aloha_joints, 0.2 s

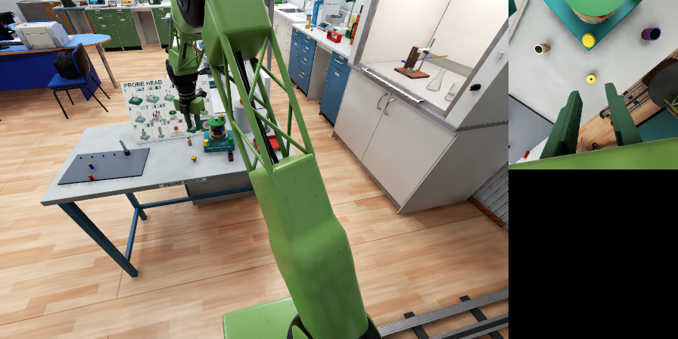R joints -17 36 93 0 51 50, 856 249 165, 0 0 -100, -54 -84 0, 33. Torso joints 633. Base. Camera 20 176 679, 71 -16 -69, -22 -97 0
[-0.303, 0.636, 1.618, 0.001, 0.886, 0.876, 0.31, 0.633, 0.000, 0.000, 0.000]

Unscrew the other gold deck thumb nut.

[-0.280, 0.635, 1.593, 0.000, 0.912, 1.167, 0.31, 0.633, 0.000, 0.000, 0.000]
